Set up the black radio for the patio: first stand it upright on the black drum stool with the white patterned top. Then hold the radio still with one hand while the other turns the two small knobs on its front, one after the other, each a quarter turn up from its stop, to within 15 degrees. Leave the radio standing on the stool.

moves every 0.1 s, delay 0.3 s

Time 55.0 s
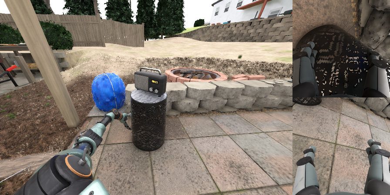C528 R617641281504559581592466521126t500425646i512574647m488574647e583626164 L469661434557571542530435569126t500575645i512426646m488426647e432603332 E540528

L506498499500501500500t500499500
L508498498
L511499498500502500500t500499500
L513499497501503500500
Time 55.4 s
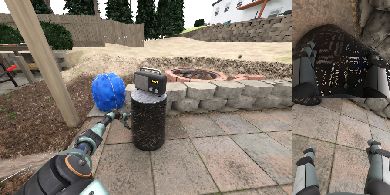C528 R617641281504559581592466521126t500425646i512574647m488574647e583626164 L469661434556571542530435569126t500576645i512426646m488426647e432603332 E540528

R500500500 L516499496501504501500t500499501
L519499495
L522498495500505501500m500500499
R501499499 L523498494501506500500
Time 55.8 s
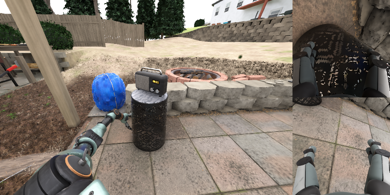C528 R617641281504559581592466520126t500425646i512574647m488574647e584626164 L471661434557571542530434569126t500575645i512426646m488426647e433604332 E540528

L522498494501507500500
R500499499 L521498493m500502500
L521498493502506501500t500496502m500502501
R499499500 L520498493502506501500
